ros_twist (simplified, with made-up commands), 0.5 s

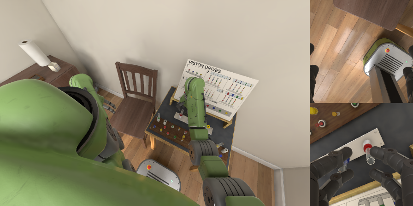R 526 38 149, 0 -1 -100, 45 89 0, 23, tips 19 -20 147, 18 20 147, -18 19 147, -18 -20 147. L 259 505 185, 0 0 -100, 51 -86 0, 126, tips 18 74 147, 18 -74 147, -18 -74 147, -18 74 147. Base. Camera 95 35 822, 49 26 -84, 47 -88 0

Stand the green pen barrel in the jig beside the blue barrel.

right_twist: {linear: {x: -0.095, y: 0.197, z: -0.009}, angular: {x: 0.00, y: 0.01, z: 0.34}}
right_gripper: {position: 0.024}
right_thumb: {thumb_x: 0.000, thumb_y: 0.000, thumb_z: 0.000}
right_index: {index_x: 0.000, index_y: 0.000, index_z: 0.000}
right_middle: {middle_x: 0.000, middle_y: 0.000, middle_z: 0.000}
right_ring: {ring_x: 0.000, ring_y: 0.000, ring_z: 0.000}
left_twist: {linear: {x: 0.001, y: 0.001, z: -0.001}, angular: {x: 0.00, y: 0.00, z: 0.00}}
left_gripper: {position: 0.126}
left_thumb: {thumb_x: 0.000, thumb_y: 0.000, thumb_z: 0.000}
left_index: {index_x: 0.000, index_y: 0.000, index_z: 0.000}
left_middle: {middle_x: 0.000, middle_y: 0.000, middle_z: 0.000}
left_ring: {ring_x: 0.000, ring_y: 0.000, ring_z: 0.000}
cmd_vel: {linear: {x: 0.000, y: 0.000}, angular: {z: 0.000}}
